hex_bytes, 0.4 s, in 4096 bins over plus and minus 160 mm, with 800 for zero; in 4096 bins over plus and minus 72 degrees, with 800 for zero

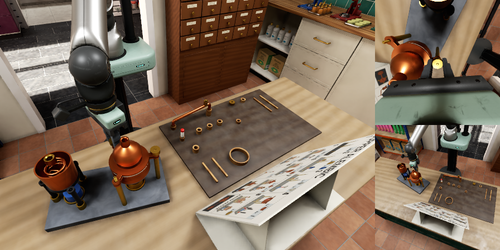R -188 434 386, 0 100 0, -72 0 70, 24. Base. Camera 588, 2 69 72, 100 -4 0

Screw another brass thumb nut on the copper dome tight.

7FD7FD8047F87FDD31FFF800800800
